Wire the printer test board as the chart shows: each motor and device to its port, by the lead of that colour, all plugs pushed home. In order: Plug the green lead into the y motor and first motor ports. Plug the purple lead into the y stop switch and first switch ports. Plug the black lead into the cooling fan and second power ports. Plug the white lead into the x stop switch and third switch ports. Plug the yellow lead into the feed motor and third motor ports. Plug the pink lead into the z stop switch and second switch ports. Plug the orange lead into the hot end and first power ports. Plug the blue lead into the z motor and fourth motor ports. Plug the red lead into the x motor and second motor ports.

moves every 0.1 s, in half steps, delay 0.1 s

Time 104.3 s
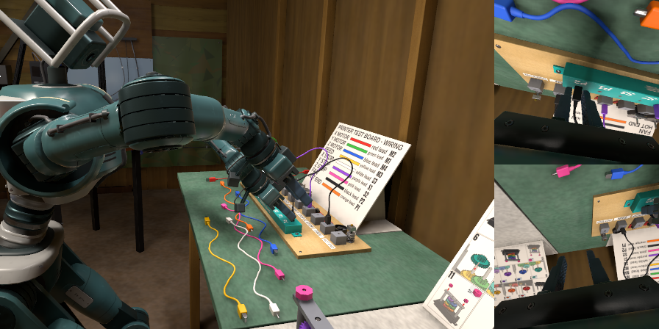C515 R529571448565574517470505595041e468516369 L532603503570570517475502597023e453544553

R463530471450458530500 L484480498
R463532465446456534500 L472464494501500502500
R462536457446456534500 L456448491501502504500
R463540454446456534500e509496512 L446438489503506507518e492454518
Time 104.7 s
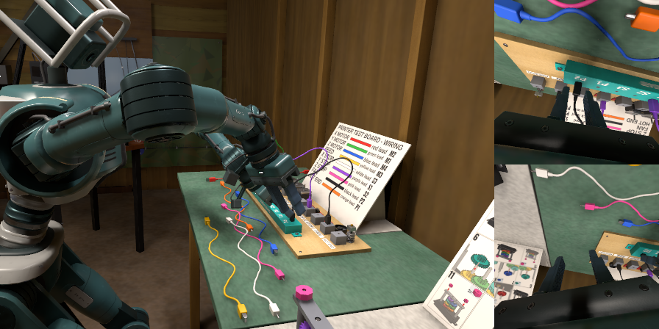C515 R522577442546589504443526578044e469513371 L529599502569570517475501597026e453541555

R467542448446456534500e518504525 L443448490509512518500e490450513
R471544447444456532500e522508530 L445464491516522530500
R476546445444456532500e525514531 L448488499522532545500
R480552443445454534500e529530530 L448504505526538556500
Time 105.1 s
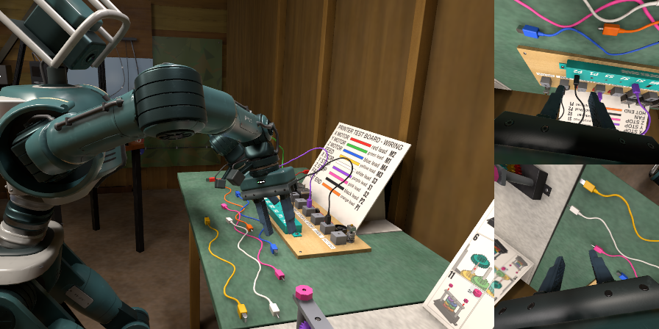C515 R516585432527594480416533543044e472513376 L517588500562577515485493599044e451532558

R485554444446456534500e529532532 L449514511530540561500
R489556444446456532500 L446516516530542561500
R495552448448458531500 L444520522528542562500
R499550453451460530500e525530544 L444524528528542562500
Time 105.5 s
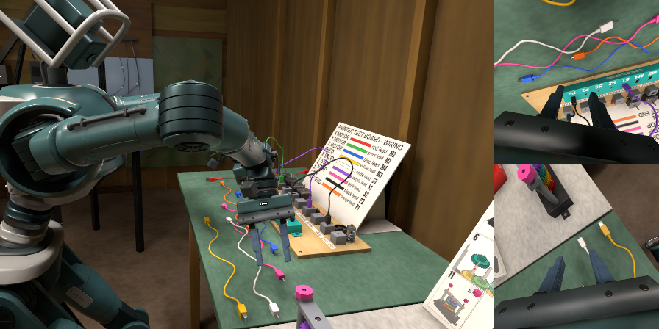C515 R512596420517585450402521502044e478519383 L506590502531593519520474595044e452528555

R502540465464470523500e519536527 L446528532530544561500
R502526478475480514500e512532515 L450530537529544559500
R503510490489490504500 L456532541529542559500
R501504497496496501500 L459536544529540559500e516520453
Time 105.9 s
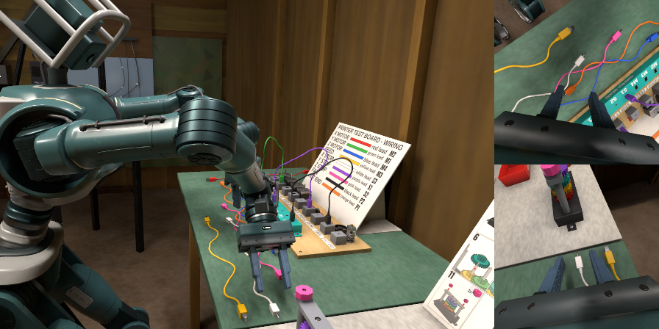C515 R512605412517572432403501477044e482525389 L495596508497594534559474577044e454530550

L465536542529540558500e513512450
L472532539525538553500e513504444
L482526531520528541500e508510454
L492518523515520527500e506514470
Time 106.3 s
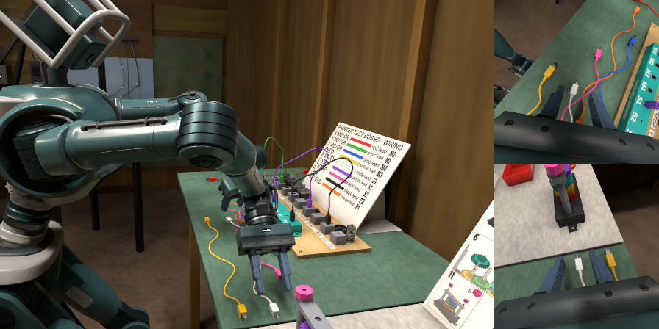C515 R513605412518570431403500475044e482526390 L488603517473578556585492552044e457533539

L495510510508510514500
hold
L500500500500500500500
hold
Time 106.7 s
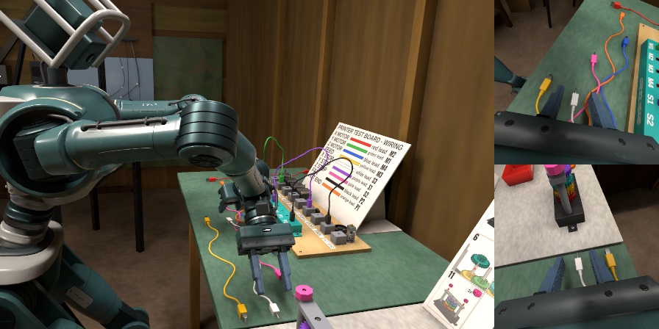C515 R513605412518571431403500475044e482526390 L486605520468570564590500544044e458535535

R500502500500500500478 L501500502499500498478
R500510500 L500502500
R501520502500502500500 L500506500
R501532502 L502510499
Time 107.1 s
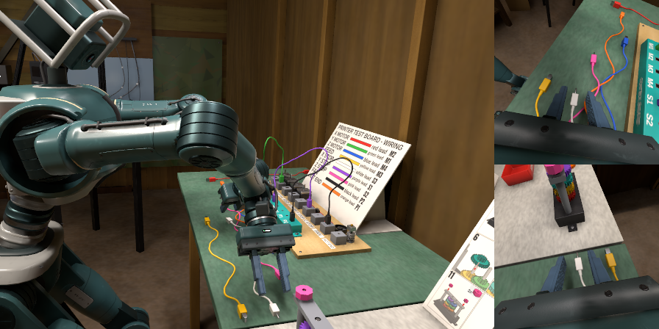C515 R513606412518571431403500475034e482526390 L486605520469571563590499544029e458535536

R501538502500502500500 L502512499
R500534500 L502512499
R500524500 L502514499
R500516500 L500520500
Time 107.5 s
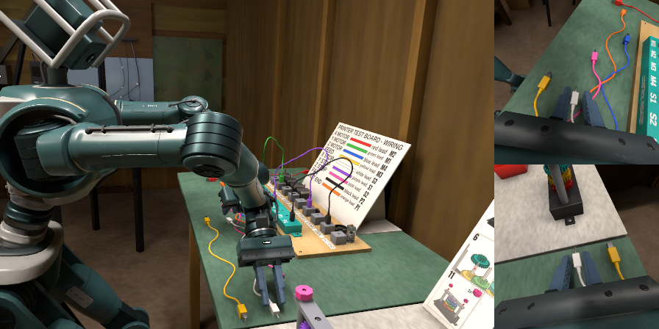C515 R513613412517571431403500476022e483531392 L487608520469571563590500544022e458537535

R500510500 L500528500
R500506500e500512494 L500528500
Re500512494 L501524497
L501516497
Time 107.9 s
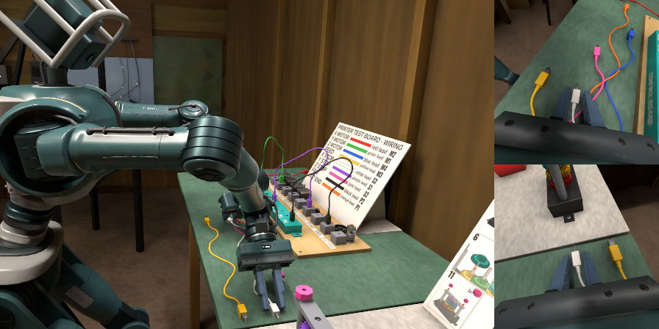C515 R513615412517570431403500476022e484533392 L487613520469571563590500544022e458540534

L500512500
hold
hold
hold
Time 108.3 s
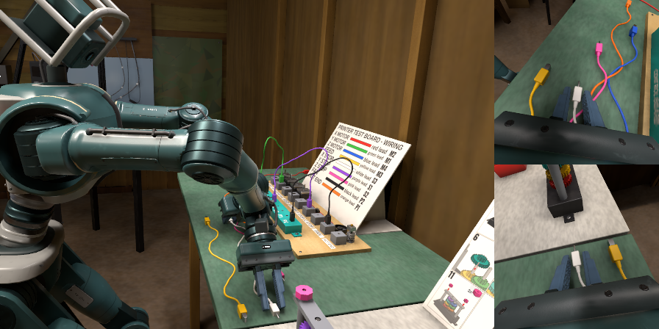C515 R513615412517570431403501476022e484533392 L487614520469571563590499544022e458541533

R500504500501500502478 L501504502498500501478
hold
hold
hold
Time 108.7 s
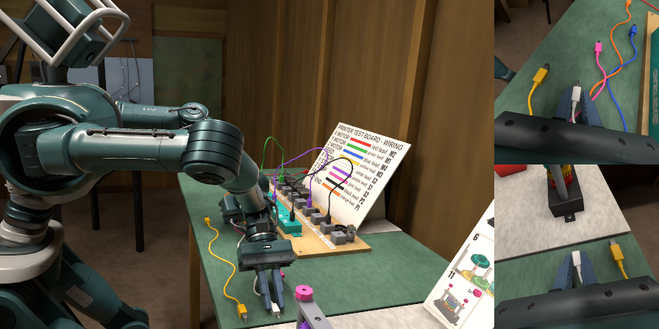C515 R513615412517570431403501476013e484533392 L487615520469571563590499544014e458541533

R497502499
hold
hold
hold
